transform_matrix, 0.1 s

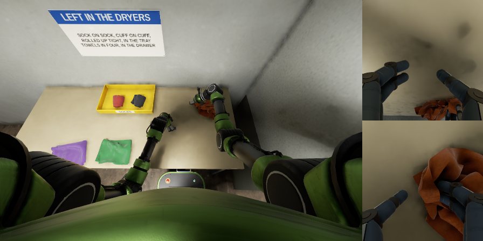R 678 -120 868, 33 9 -94, 22 -97 -1, 50, tips 0 -34 146, 12 33 147, -12 33 147. L 496 63 866, 15 -33 -93, 97 22 8, 45, tips 0 32 146, 12 -30 147, -12 -31 147. Base. Head 0 63. Camera 97 0 1714, 45 0 -89, 0 -100 0
right matrix: 0.916 0.225 0.332 0.678 0.206 -0.974 0.089 -0.120 0.344 -0.013 -0.939 0.868; gripper: 0.050; thumb: 0.000 -0.034 0.146; index: 0.012 0.033 0.147; middle: -0.012 0.033 0.147
left matrix: -0.176 0.973 0.153 0.496 0.919 0.218 -0.330 0.063 -0.354 0.083 -0.932 0.866; gripper: 0.045; thumb: 0.000 0.032 0.146; index: 0.012 -0.030 0.147; middle: -0.012 -0.031 0.147
base: 0.000 0.000 0.000
head: 0.000 1.100

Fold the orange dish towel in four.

right matrix: 0.917 0.211 0.339 0.678 0.202 -0.977 0.061 -0.119 0.344 0.012 -0.939 0.865; thumb: 0.000 -0.035 0.146; middle: -0.012 0.034 0.147
left matrix: -0.175 0.973 0.153 0.496 0.919 0.218 -0.330 0.062 -0.354 0.083 -0.932 0.866; gripper: 0.046
head: 0.001 1.099
